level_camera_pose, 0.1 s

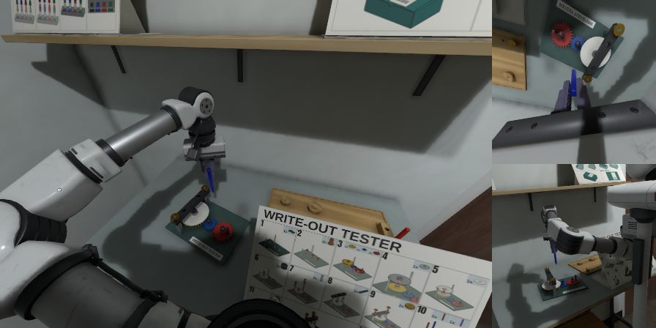R -116 360 401, 0 100 0, -99 0 -16, 11. Base. Camera 1474, 0 62 78, 100 0 0
R471590350500600500401500484011 B500500500

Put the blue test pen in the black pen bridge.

R462589352500600500401500483000
